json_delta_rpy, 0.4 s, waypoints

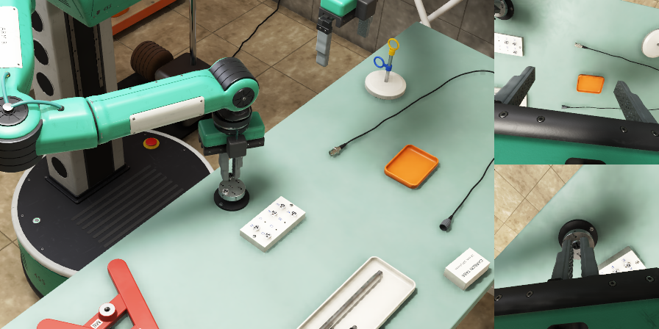R 543 -148 58, 1 -1 -100, 53 85 0, 11. L 610 70 272, 0 0 -100, 0 100 0, 110. Camera 1256 -954 1150, -45 54 -71, 74 67 4

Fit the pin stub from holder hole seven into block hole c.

{"right": {"position": {"x": 93.4, "y": -15.3, "z": 5.0}, "rotation": {"roll": 0.0, "pitch": 0.2, "yaw": -14.3}, "grip": 0.00}, "left": {"position": {"x": 1.1, "y": 0.4, "z": -1.1}}}
